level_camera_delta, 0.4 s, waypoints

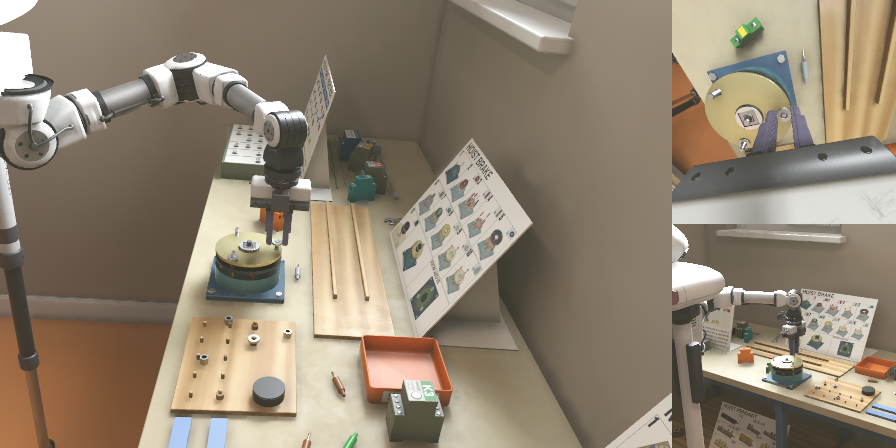R -52 579 1057, 0 100 0, 100 0 6, 20. Base. Camera 684, 5 45 89, 99 -11 0

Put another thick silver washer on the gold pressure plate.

R500514500500499500498 B500500500
